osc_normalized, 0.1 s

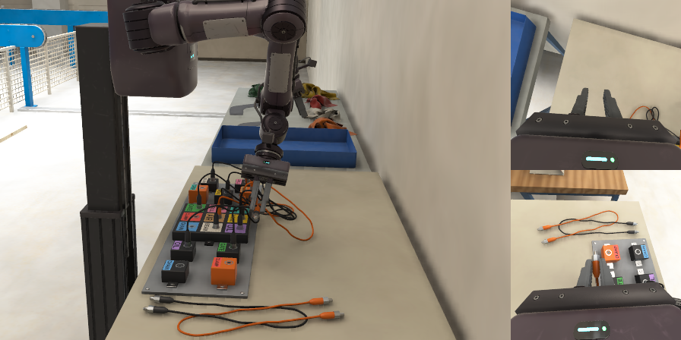R 326 -246 162, -14 -63 -77, -99 3 16, 13. L 440 425 250, 37 6 -93, 17 -98 0, 28. Base. Camera 385 -1541 670, -5 95 -31, 100 6 2

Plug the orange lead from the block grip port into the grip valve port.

[-0.063, 0.142, 0.051, 0.103, 0.104, 0.057, 1.00, 0.000, 0.000, 0.000, 0.000, 0.000, 0.000, 0.49, 0.000, 0.000, 0.000]
